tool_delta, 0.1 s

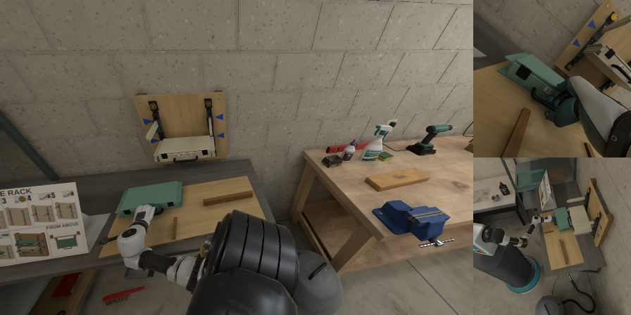R -427 674 456, -13 86 49, -21 -51 84, 15, tips 15 32 124, 21 63 125, 4 62 125, -13 64 122, -28 66 109. Base. Head -78 35. Camera 708, 0 58 81, 100 0 0

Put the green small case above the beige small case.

R499500503500500500498t500502501i500495500m500496501r500495500l500495500 B500500500
